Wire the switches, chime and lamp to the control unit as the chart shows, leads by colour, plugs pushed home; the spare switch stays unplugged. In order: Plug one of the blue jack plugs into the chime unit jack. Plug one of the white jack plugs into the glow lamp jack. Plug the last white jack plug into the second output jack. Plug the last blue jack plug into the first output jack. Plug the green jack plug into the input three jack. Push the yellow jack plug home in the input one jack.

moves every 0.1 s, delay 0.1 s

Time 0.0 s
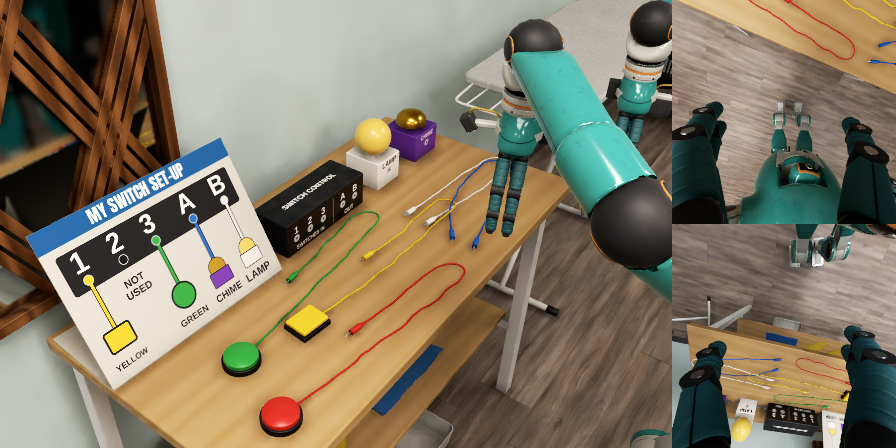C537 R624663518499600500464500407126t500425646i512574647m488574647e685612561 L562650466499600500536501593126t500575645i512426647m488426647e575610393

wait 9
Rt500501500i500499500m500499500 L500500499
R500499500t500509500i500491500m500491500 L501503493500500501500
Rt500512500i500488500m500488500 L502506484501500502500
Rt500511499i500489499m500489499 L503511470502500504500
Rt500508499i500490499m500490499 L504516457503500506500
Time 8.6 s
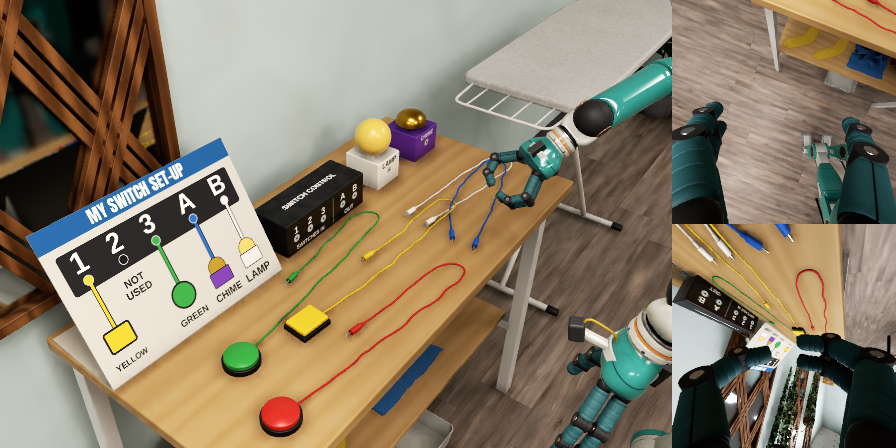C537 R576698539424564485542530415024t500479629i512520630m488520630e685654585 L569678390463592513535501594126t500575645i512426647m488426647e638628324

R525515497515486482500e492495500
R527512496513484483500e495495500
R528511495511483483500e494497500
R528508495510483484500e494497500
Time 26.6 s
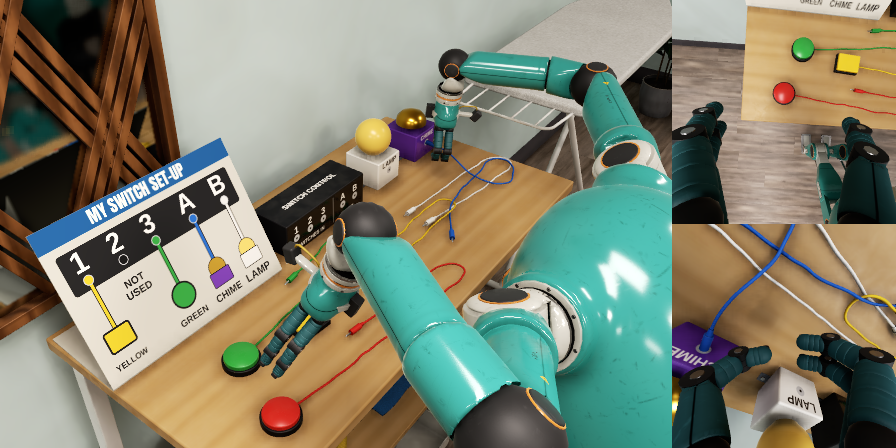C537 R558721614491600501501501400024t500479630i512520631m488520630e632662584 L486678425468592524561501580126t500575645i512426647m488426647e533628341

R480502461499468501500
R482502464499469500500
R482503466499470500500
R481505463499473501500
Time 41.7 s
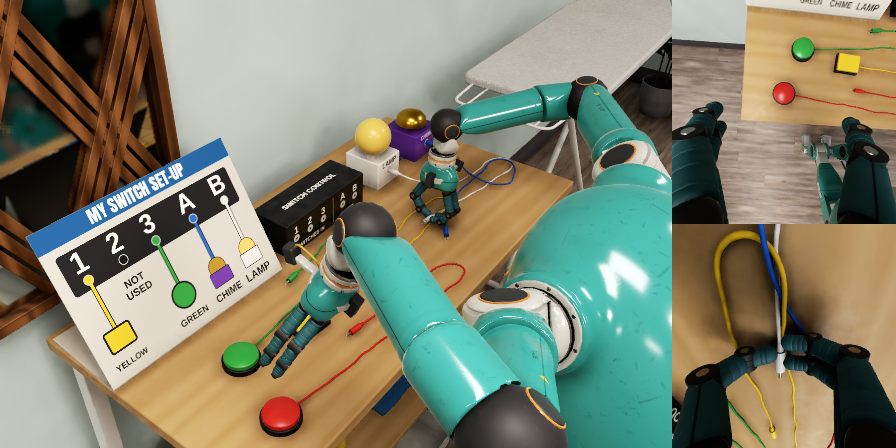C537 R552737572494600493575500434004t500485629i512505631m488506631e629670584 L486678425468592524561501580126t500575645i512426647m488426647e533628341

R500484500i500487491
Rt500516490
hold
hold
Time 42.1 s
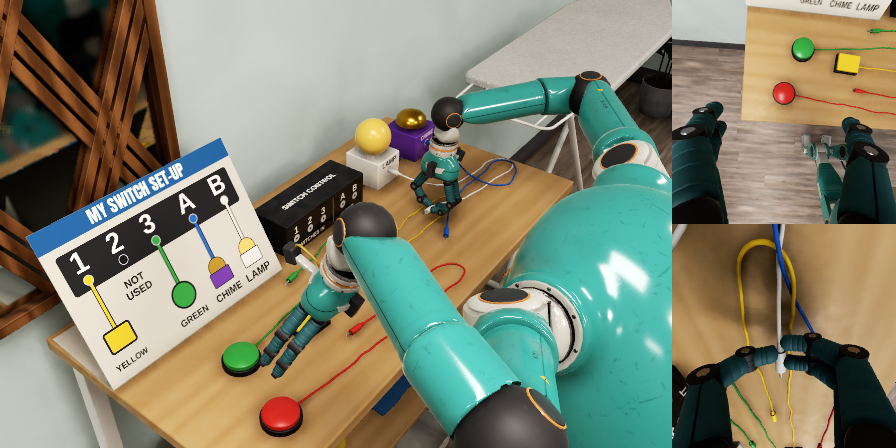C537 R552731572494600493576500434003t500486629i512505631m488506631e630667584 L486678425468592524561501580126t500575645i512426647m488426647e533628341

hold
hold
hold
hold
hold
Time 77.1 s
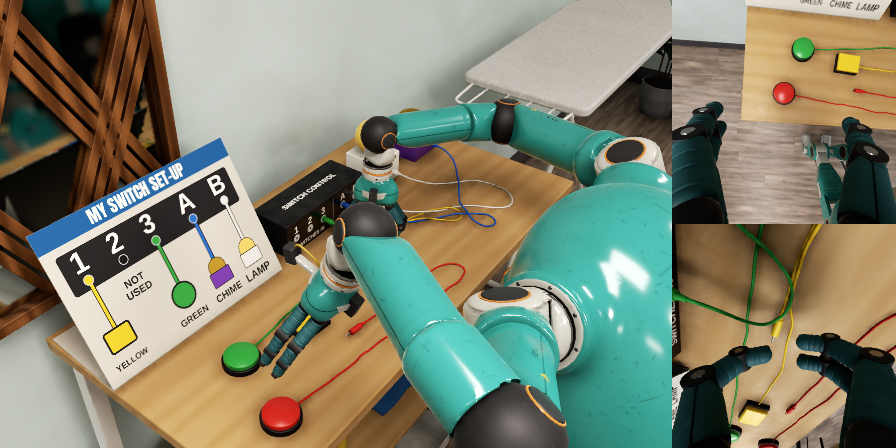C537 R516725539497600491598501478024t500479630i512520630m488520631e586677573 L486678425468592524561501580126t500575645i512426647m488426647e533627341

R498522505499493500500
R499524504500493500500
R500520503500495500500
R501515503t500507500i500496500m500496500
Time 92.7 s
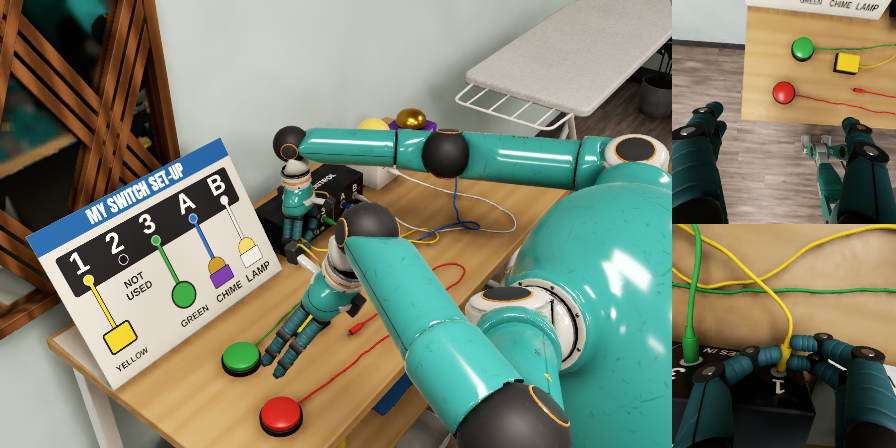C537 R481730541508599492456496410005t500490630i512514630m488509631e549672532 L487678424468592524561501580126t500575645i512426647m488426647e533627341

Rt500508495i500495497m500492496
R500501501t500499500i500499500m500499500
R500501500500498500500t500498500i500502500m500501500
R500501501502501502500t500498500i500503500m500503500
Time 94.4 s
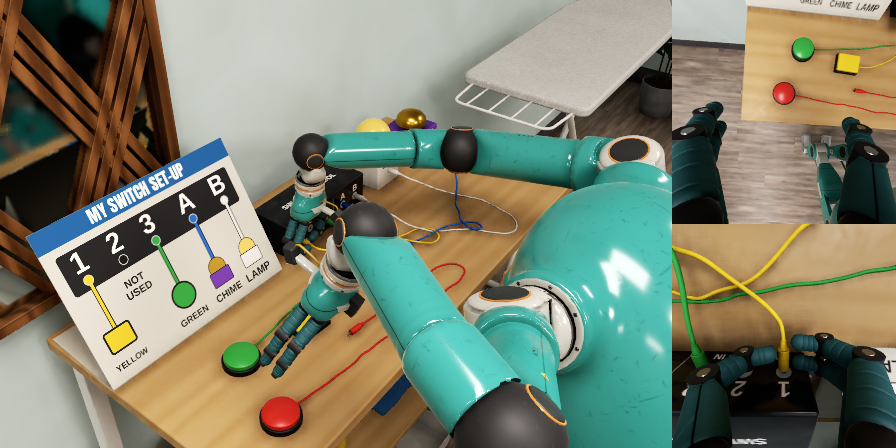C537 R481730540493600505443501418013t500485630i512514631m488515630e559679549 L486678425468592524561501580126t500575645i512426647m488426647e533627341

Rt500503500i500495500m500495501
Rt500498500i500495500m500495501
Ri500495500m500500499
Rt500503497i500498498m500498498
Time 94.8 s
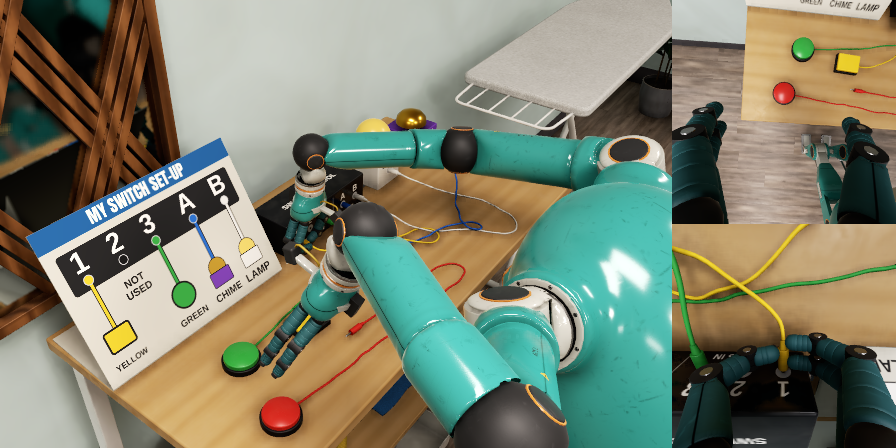C537 R481730540493600505443500418006t500486630i512509631m488510631e559679549 L486678425468592524561501580126t500575645i512426647m488426647e533627341

Rt500511494i500495496m500494496
Rt500508496i500496497m500495498
Rt500506497i500497498m500496498
Ri500496498m500495498
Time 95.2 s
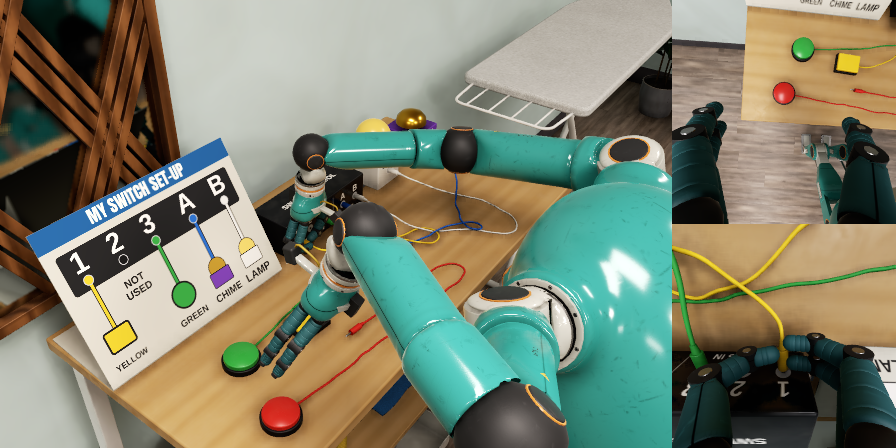C537 R481730540493600505443500418005t500487629i512507630m488510630e559679549 L486678425468592524561501580126t500575645i512426647m488426647e533627341

R498500501t500507497
R497500503m500494497
R495500504t500508496i500495497
R494500505
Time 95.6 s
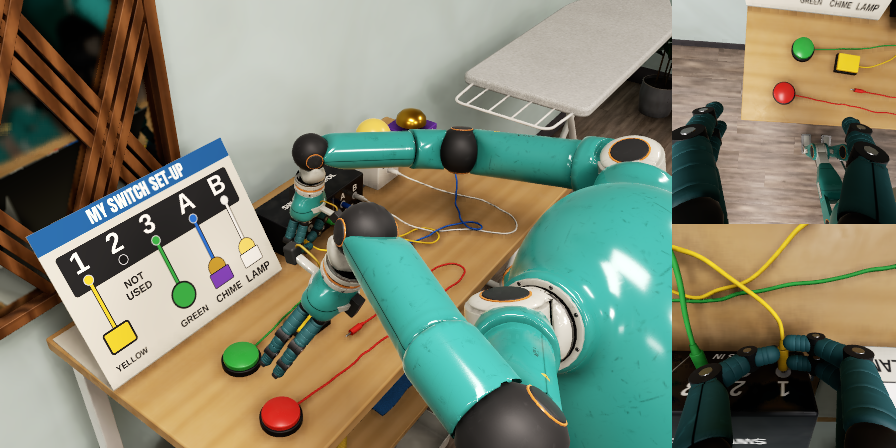C537 R481730541493600505443500418004t500487630i512508630m488510630e559679548 L487678424468592524561501580126t500575645i512426647m488426647e533627341

R493500506t500509495i500493496m500493496
R492500506
R492500507
R491499509t500510494i500492496m500492496
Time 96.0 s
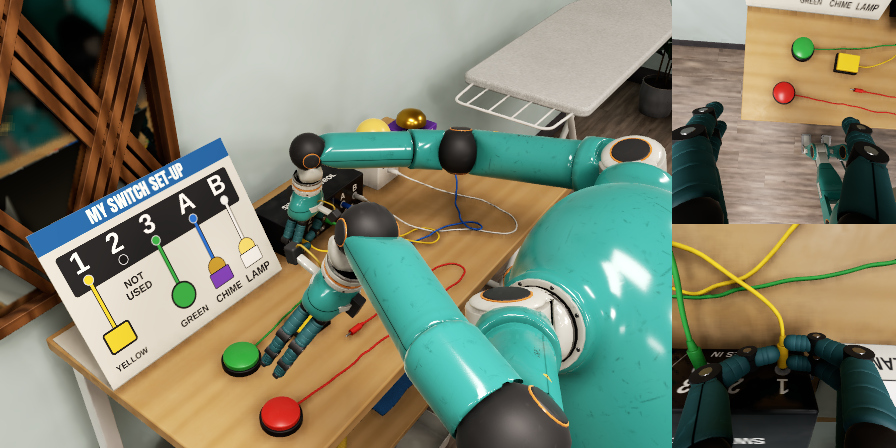C537 R480730541494600505443501418005t500487630i512508631m488509630e557679547 L487678424468592524561501580126t500575645i512426647m488426647e533627341

R489499510
R498502501500500500500t500511493i500491495m500491495
R500500502
R499501502500500500500t500512492i500490495m500490495
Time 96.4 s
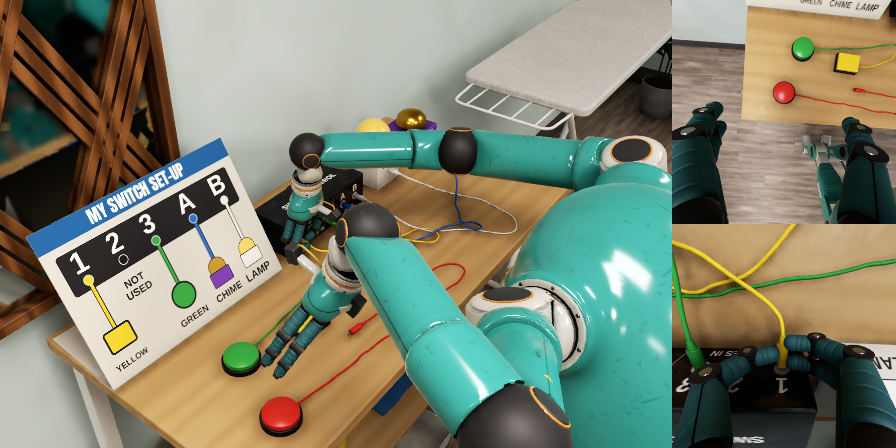C537 R480730541494600505443500418004t500487630i512508631m488509630e557679546 L487678424468592524561501580126t500575645i512426647m488426647e533627341

hold
Rt500513491i500490494m500490494
hold
R499501501t500514490i500489493m500489493
hold
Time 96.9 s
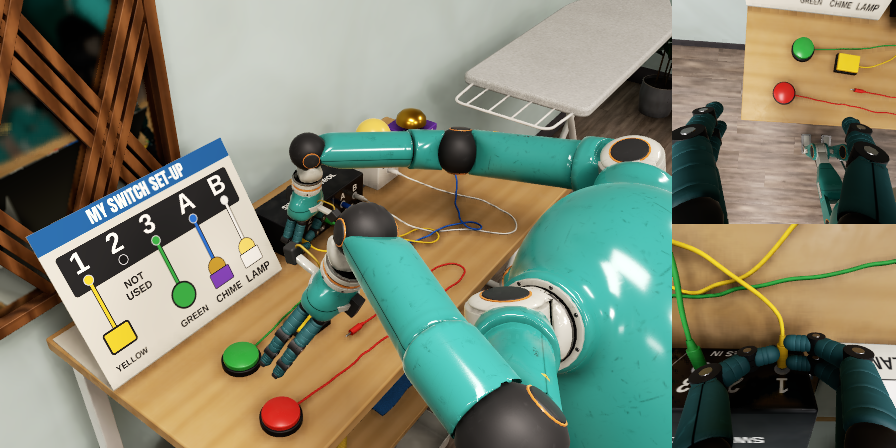C537 R480730541494600505443500418004t500487630i512508631m488509631e558679547 L487678424468592524561501580126t500575645i512426647m488426647e533627341

hold
Rt500516490i500488493m500488493
hold
R500500500t500516489i500487492m500487492
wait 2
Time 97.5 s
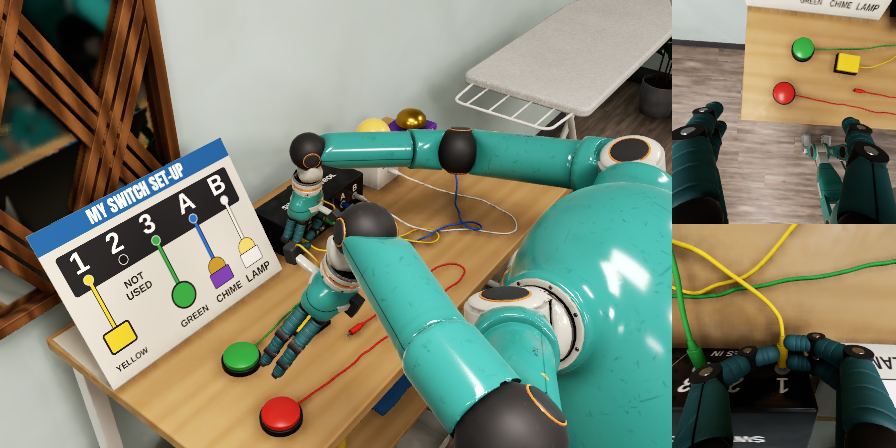C537 R480730541494600505443500418004t500487630i512508631m488509631e558679547 L486678425468592524561501580126t500575645i512426647m488426647e533627341

hold
Rt500511493i500492495m500491495
R499500501t500503499i500498499m500498499
R499500502t500499500i500501500m500501500
Rt500497500i500503500m500503500
Rt500496500i500504500m500504500
Rt500496500i500504500m500504500
Rt500498500i500504501
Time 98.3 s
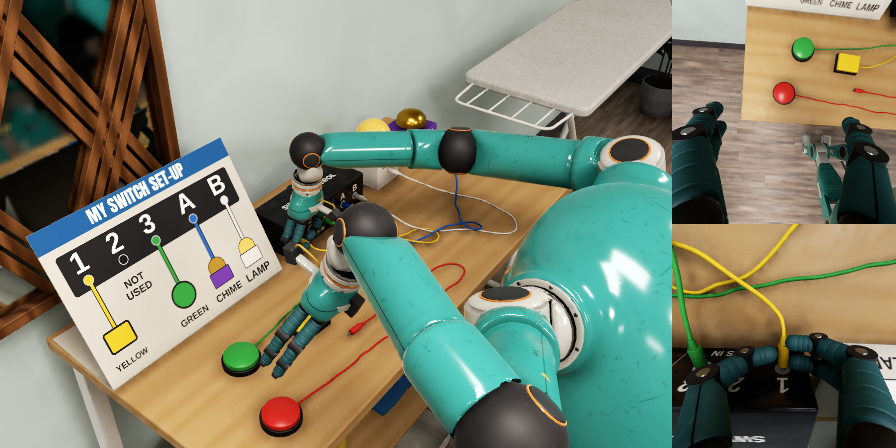C537 R480730541494600505443500418011t500483630i512510630m488513631e558679547 L486678424468592524561501580126t500575645i512426647m488426647e533627341

Ri500504501
Ri500505501m500501500
Rt500501500i500502500
R502500499
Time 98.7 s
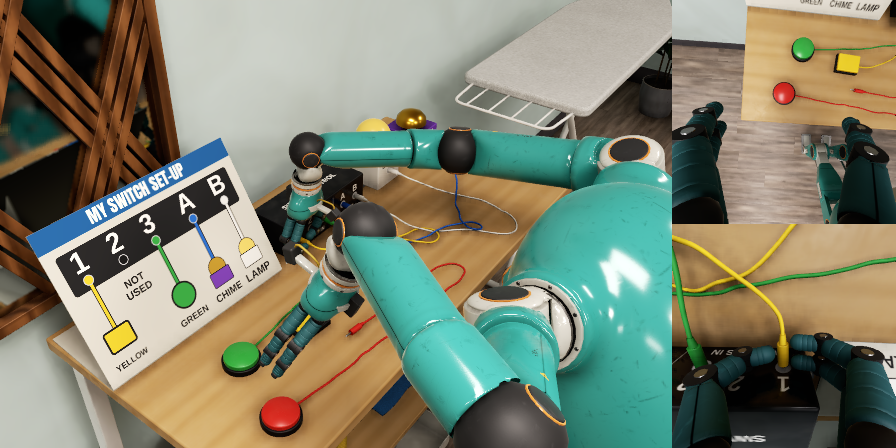C537 R480730542494600505443500418015t500482630i512515631m488514631e558679547 L486678425468592524561501580126t500575645i512426647m488426647e533627341

R504500497
R504501497
Rt500501500
R501500499
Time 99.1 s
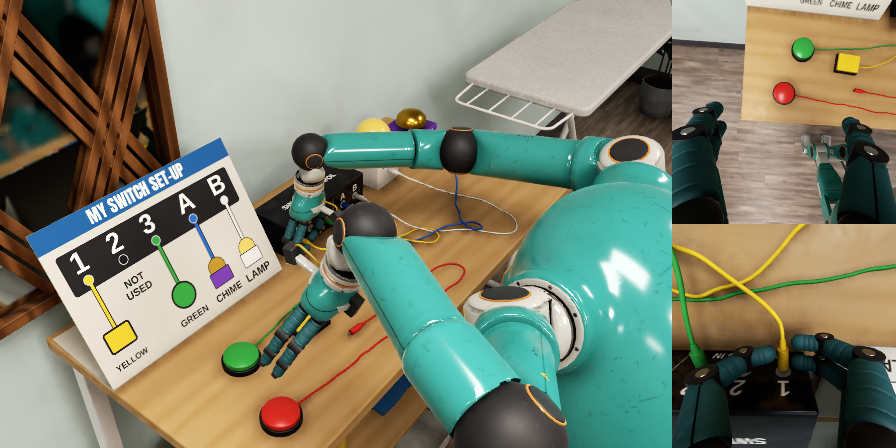C537 R481730541493600505443500418014t500483630i512515631m488514631e559679548 L486678425468592524561501580126t500575645i512426647m488426647e533627341

Rt500502500i500498500m500498500
Rt500505500i500495500m500495500
Ri500495500m500495500
Rt500502500i500495500m500495500
Rt500499499i500495499m500499499
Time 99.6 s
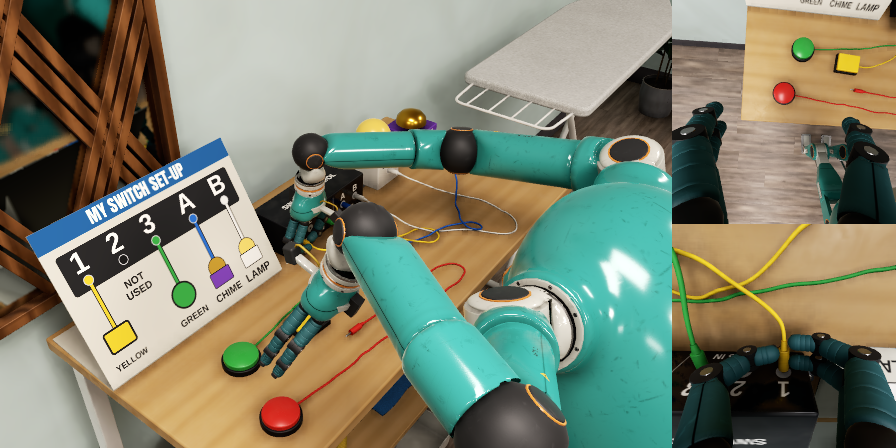C537 R481730541494600505443500418007t500487630i512511631m488511631e559679548 L486678425468592524561501580126t500575645i512426647m488426647e533627341

Ri500494500
Rt500502498i500499499m500498498
Rt500509495i500495496m500493496
Rt500514491i500491493m500489494
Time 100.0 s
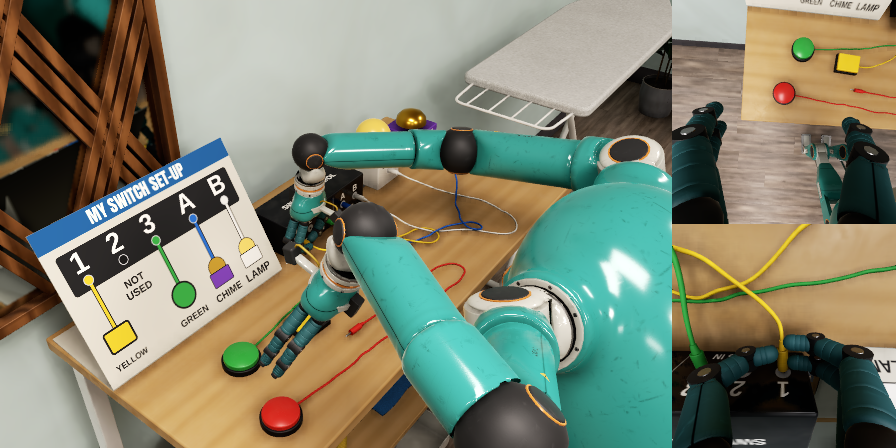C537 R481730540494600505443500418006t500486630i512508631m488510630e559679548 L486678425468592524561501580126t500575645i512426647m488426647e533627341

Rt500516490i500489493m500487493
hold
Ri500489493
Rt500516489i500488493m500486492
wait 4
R500500500499501498500
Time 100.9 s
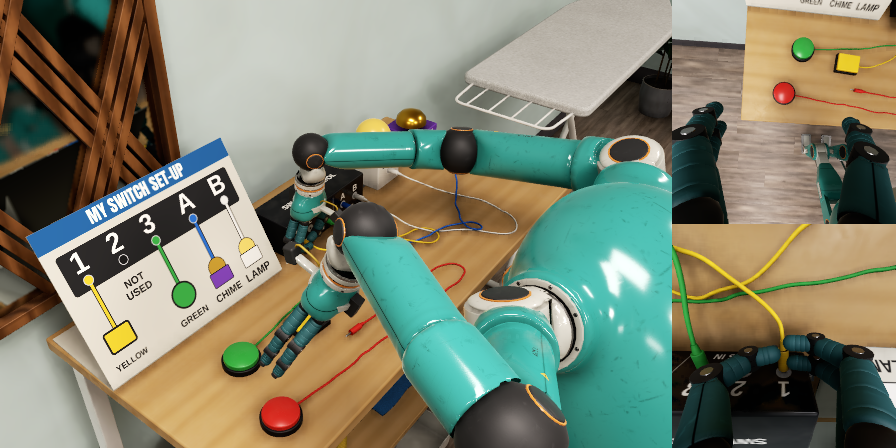C537 R481730541494600505443500418004t500488630i512507630m488510631e559679548 L486678425468592524561501580126t500575645i512426647m488426647e533627341

R500499499497502497500
hold
R499499500
R497500502
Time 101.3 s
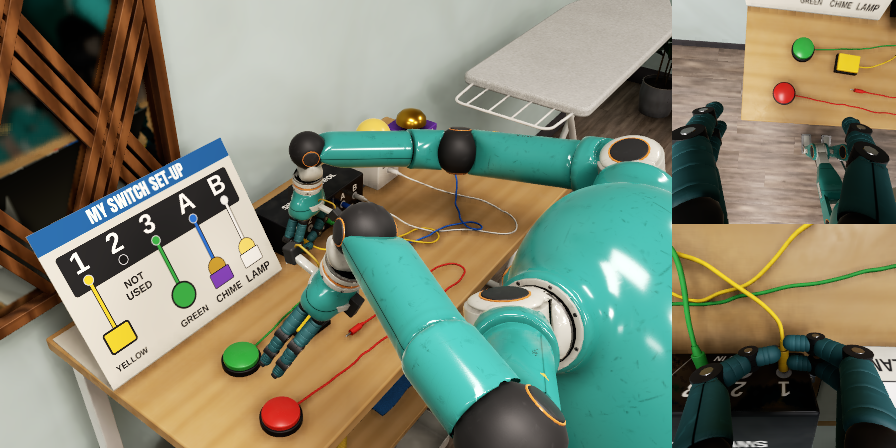C537 R482730540496600503441500419004t500488630i512507630m488510631e558679547 L486678425468592524561501580126t500575645i512426647m488426647e533627341

R496500503
R494500505
R493499506
R492499507
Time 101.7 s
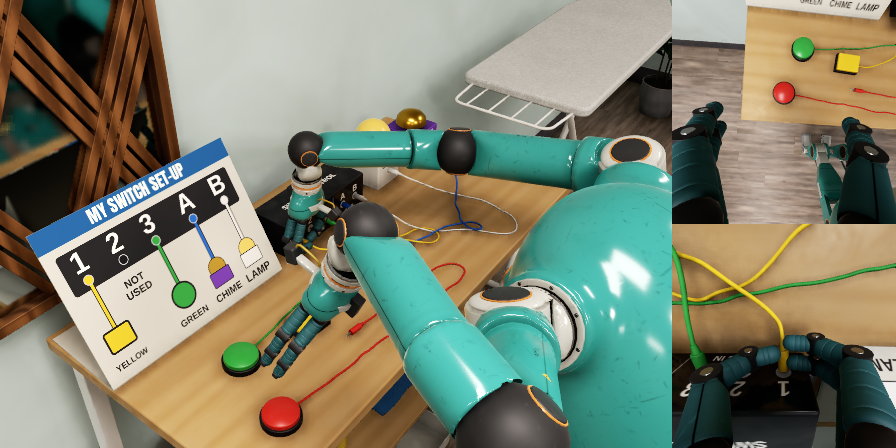C537 R481730541497600502442500419003t500488630i512507630m488509630e557678546 L487678424468592524561501580126t500575645i512426647m488426647e533627341

R492500507
R492500507
R491499508
R499501501500500500500
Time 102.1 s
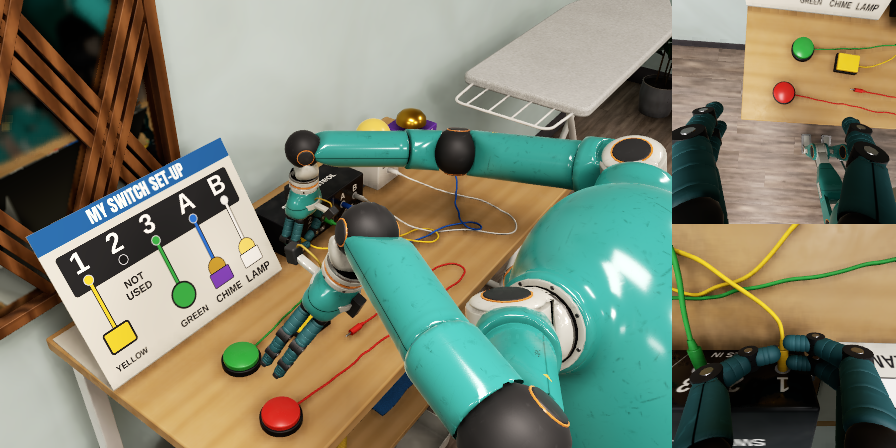C537 R480730541497600502442500419003t500488630i512507630m488509631e555677544 L487678424468592524561501580126t500575645i512426647m488426647e533627341

R500500501
R499500501500500500500
hold
hold
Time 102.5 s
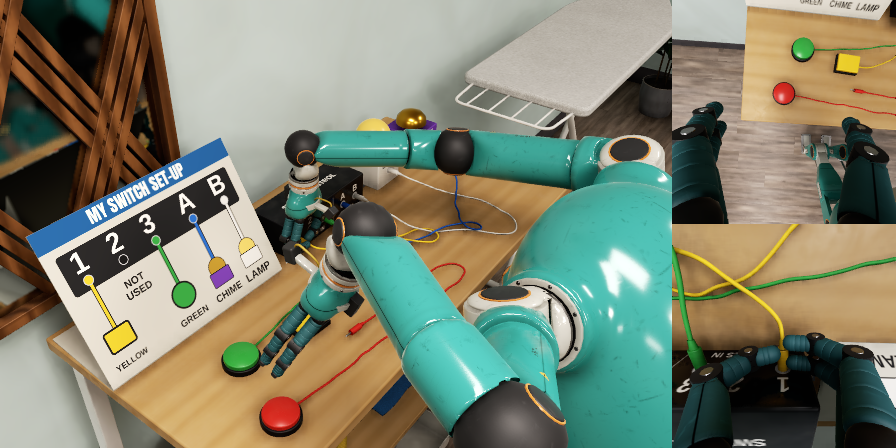C537 R480730541497600502441500419003t500488630i512507630m488509631e556678545 L486678425468592524561501580126t500575645i512426647m488426647e533627341

hold
R499499501t500516489
R500499501t500510493i500495495m500493495
R500500500t500499499i500505499m500503499
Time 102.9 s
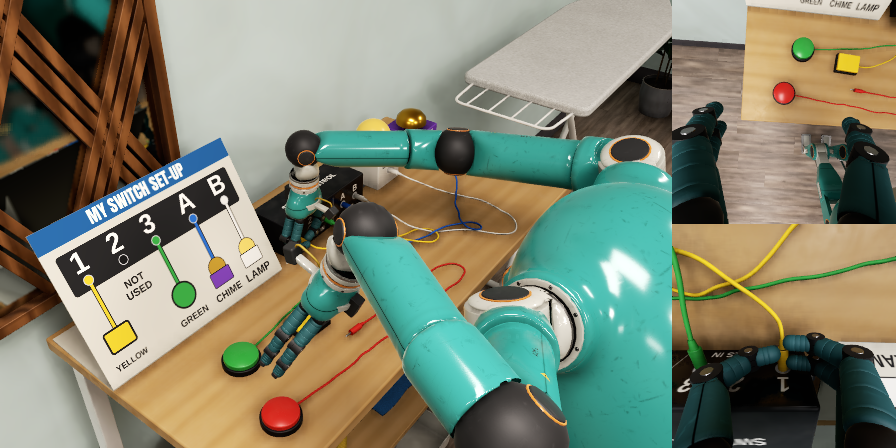C537 R480730541497600502441500419003t500488630i512507630m488509631e556678545 L486678425468592524561501580126t500575645i512426647m488426647e533627341

R501498499t500492500i500512500m500510500
R503492498t500490500i500513501m500511500
R506486496i500509501
R511479491t500497500m500503500
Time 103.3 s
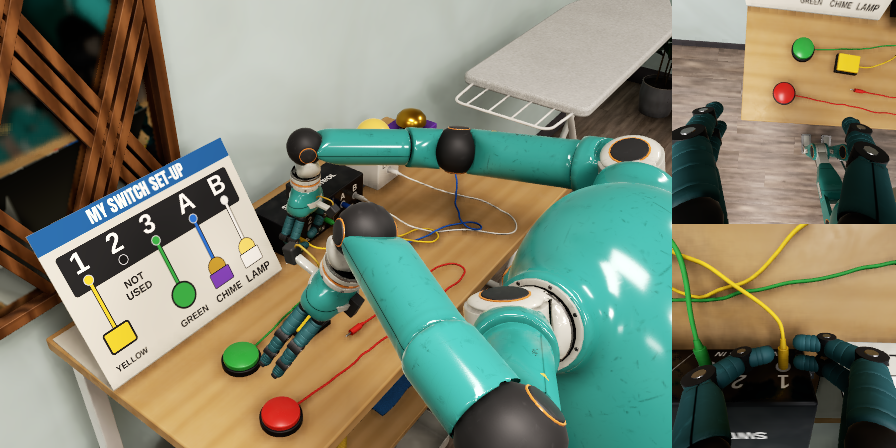C537 R481727541497600502441500419021t500480630i512518630m488518630e557678546 L486678425468592524561501580126t500575645i512426647m488426647e533627341

R517474486t500498500i500502500m500502500
R526470479t500491501i500509500m500510500e514493519
R534468473500500500500t500486505i500517508m500518508e517481524
R535465472t500483513i500519515m500519515e516468522
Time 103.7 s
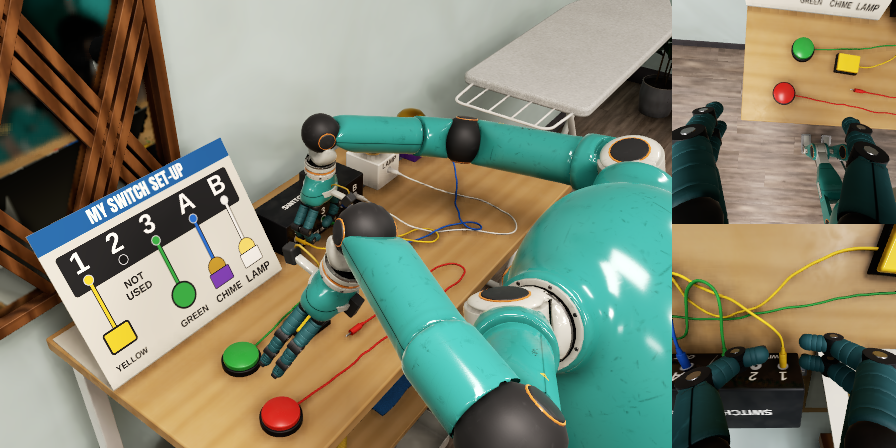C537 R490716533496600503442500419035t500474630i512525631m488525631e561676552 L486678425468592524561500580126t500575645i512426647m488426647e533627341

R532466474t500482514i500519514m500519514e512461516
R524474481e509467510
R515484488e504481504
R506492494
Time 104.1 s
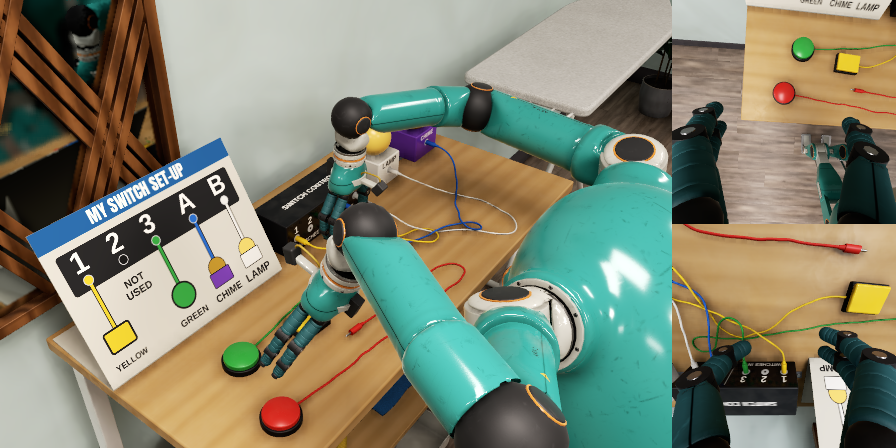C537 R502703524496600503442500419076t500454645i512547646m488547646e567662560 L486678424468592524561500580126t500575645i512426647m488426647e533627341

hold
R500499500t500499500
hold
hold
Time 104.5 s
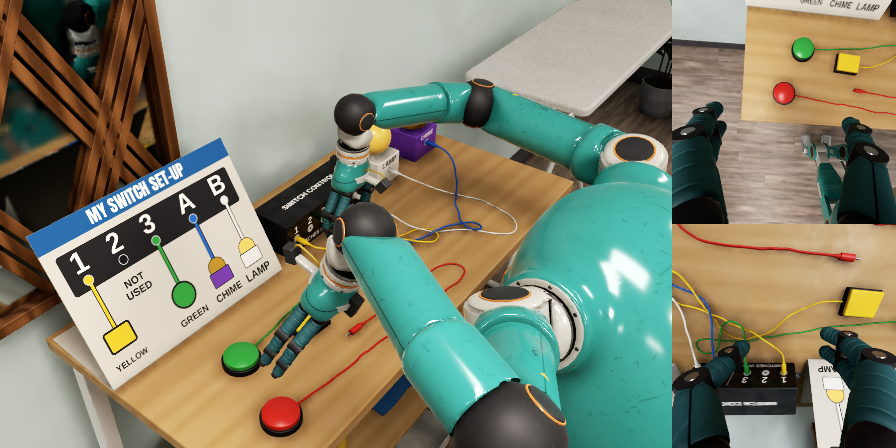C537 R503702523496600503442500419078t500452646i512547647m488548647e567660560 L486678425468592524561501580126t500575645i512426647m488426647e533627341

hold
hold
hold
hold
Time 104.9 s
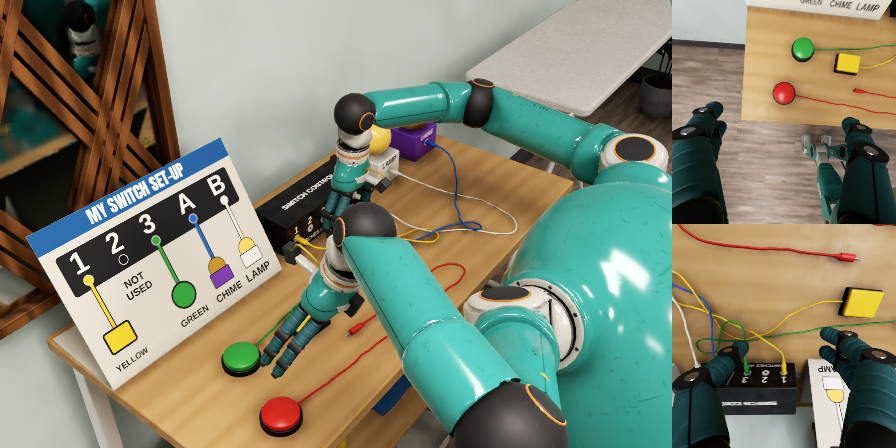C537 R503702523496600502442500419079t500451646i512547647m488548647e567660560 L486678425468592524561501580126t500575645i512426647m488426647e533627341

hold
hold
hold
hold
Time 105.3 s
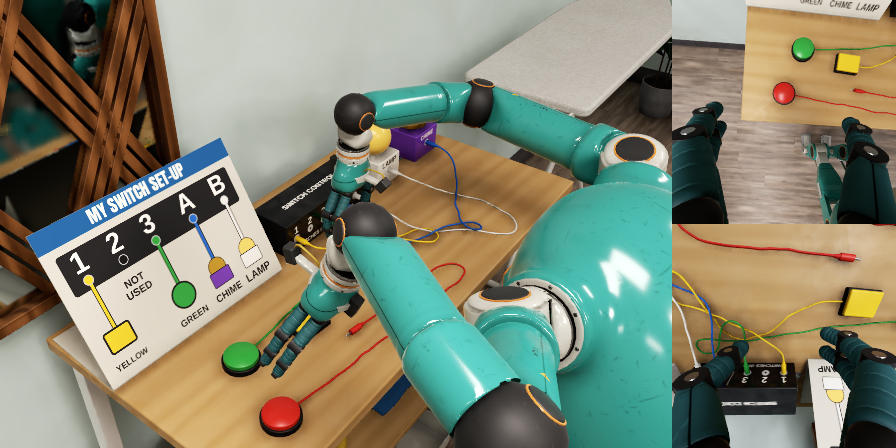C537 R503702523496600502442500419079t500451646i512547647m488548647e567660560 L486678425468592524561501580126t500575645i512426647m488426647e533627341

done
